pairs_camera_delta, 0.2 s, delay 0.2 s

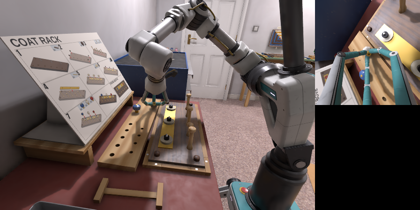R -16 -11 753, -6 42 90, 2 91 -42, 9, tips 0 -8 199, 13 5 199, -10 5 199. Base. Camera 362, 3 -91 -42

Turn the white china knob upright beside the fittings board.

position x=-1 y=+17 z=-3 rotation rx=+20.0 ry=+0.2 rz=+1.1 grip=-9 thumb thumb_x=+0 thumb_y=+5 thumb_z=-1 index index_x=-11 index_y=-1 index_z=-3 middle middle_x=+11 middle_y=-1 middle_z=-3 | base forward=+0 left=+0 turn_left=+0.0
